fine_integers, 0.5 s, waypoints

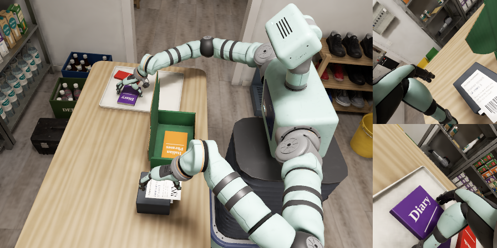R 667 -273 19, 0 0 -100, 99 -11 0, 81, tips 13 -15 100, 17 94 102, 3 95 103. L 471 304 203, 0 0 -100, -100 0 0, 81, tips 13 10 103, 18 -89 104, 3 -90 105. Base. Camera 444 709 919, -4 -67 -74, -100 -3 8
66678,-27324,1942,23427,20918,2,8060,1329,-1522,10022,1742,9435,10159,347,9464,10309,47101,30393,20295,22205,-22186,-15,8060,1269,1030,10332,1783,-8901,10427,346,-8950,10525,0,0,0

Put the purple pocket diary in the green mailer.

66678,-27324,1742,23428,20918,26,8060,1229,-1222,10222,1742,8735,10459,347,8864,10509,47083,30338,20303,22213,-22194,-5,8060,1269,1030,10332,1783,-8901,10427,346,-8950,10525,-8,-16,-2
